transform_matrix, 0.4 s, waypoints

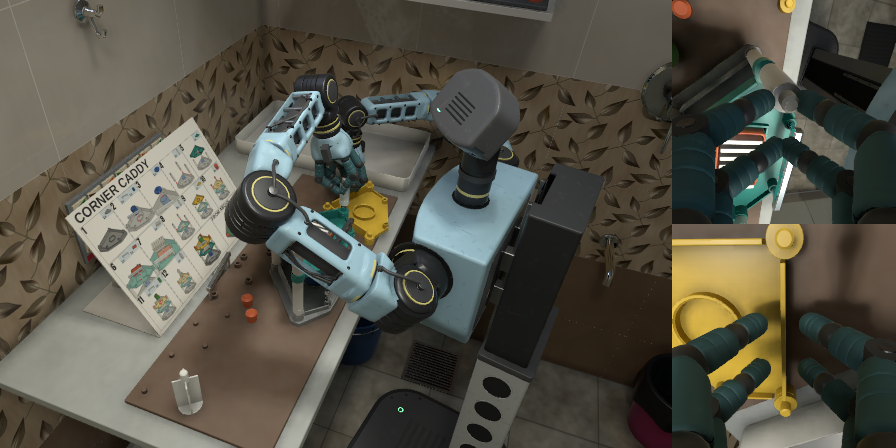R 438 -230 65, -1 1 -100, 96 -29 -1, 20, tips 19 -18 131, 19 18 131, -19 18 131, -19 -18 131. L 331 -10 239, -23 -14 -96, -91 -32 26, 11, tips 18 14 130, 19 -14 130, -19 -6 128, -19 4 128. Base. Camera -134 835 904, 38 -68 -63, -85 -52 4
right matrix: 0.285 0.958 -0.006 0.438 0.958 -0.285 0.006 -0.230 0.004 -0.008 -1.000 0.065; gripper: 0.020; thumb: 0.019 -0.018 0.131; index: 0.019 0.018 0.131; middle: -0.019 0.018 0.131; ring: -0.019 -0.018 0.131
left matrix: 0.350 -0.909 -0.226 0.331 -0.935 -0.324 -0.144 -0.010 0.058 0.262 -0.963 0.239; gripper: 0.011; thumb: 0.018 0.014 0.130; index: 0.019 -0.014 0.130; middle: -0.019 -0.006 0.128; ring: -0.019 0.004 0.128
base: 0.000 0.000 0.000

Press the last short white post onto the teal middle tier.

right matrix: 0.285 0.958 -0.006 0.438 0.959 -0.285 0.005 -0.230 0.003 -0.007 -1.000 0.065; ring: -0.019 -0.018 0.132
left matrix: 0.349 -0.913 -0.212 0.330 -0.936 -0.328 -0.128 -0.008 0.047 0.243 -0.969 0.237; gripper: 0.001; thumb: 0.018 -0.007 0.120; index: 0.019 0.019 0.110; middle: -0.019 0.019 0.112; ring: -0.019 -0.020 0.111
